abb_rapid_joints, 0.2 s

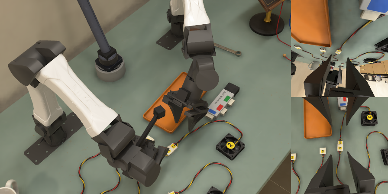R joints 4 11 118 48 58 85, 357 -152 65, 2 54 -84, 98 14 11, 45. L joints 42 22 98 29 63 -39, 360 -45 57, 3 -64 -77, 100 3 1, 45. Camera 768 -542 968, -48 42 -77, 74 67 -9
T_ROB_R: MoveAbsJ [3.9,10.6,117.8,48.0,57.8,85.3], vmax, fine, tool0;
T_ROB_R: g_MoveTo 45.0;
T_ROB_L: MoveAbsJ [42.4,22.1,97.7,29.4,62.9,-38.8], vmax, fine, tool0;
T_ROB_L: g_MoveTo 45.0;

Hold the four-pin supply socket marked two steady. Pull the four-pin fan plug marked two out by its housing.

T_ROB_R: MoveAbsJ [4.2,11.3,118.1,47.2,57.8,85.5], vmax, fine, tool0;
T_ROB_L: MoveAbsJ [42.8,23.1,97.7,29.2,62.9,-38.8], vmax, fine, tool0;
